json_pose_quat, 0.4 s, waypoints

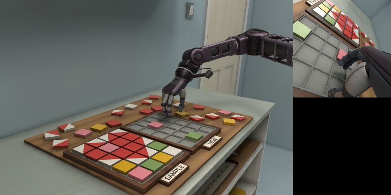R 495 -131 62, -1 0 -100, 43 90 0, 50, tips 13 8 104, 20 70 105, 6 71 105, -8 33 55, -18 33 50. Base. Camera 238 734 360, 37 -89 -27, -92 -40 4
{"arm": {"position": [0.495, -0.131, 0.062], "rotation": [0.004, -0.219, -0.976, 0.000], "gripper": 0.050, "thumb": [0.013, 0.008, 0.104], "index": [0.020, 0.070, 0.105], "middle": [0.006, 0.071, 0.105], "ring": [-0.008, 0.033, 0.055], "little": [-0.018, 0.033, 0.050]}, "base": [0.000, 0.000, 0.000]}

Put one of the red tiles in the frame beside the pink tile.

{"arm": {"position": [0.588, -0.233, 0.052], "rotation": [0.002, -0.332, -0.943, 0.001], "gripper": 0.051, "thumb": [0.013, 0.007, 0.104], "middle": [0.006, 0.071, 0.106]}}
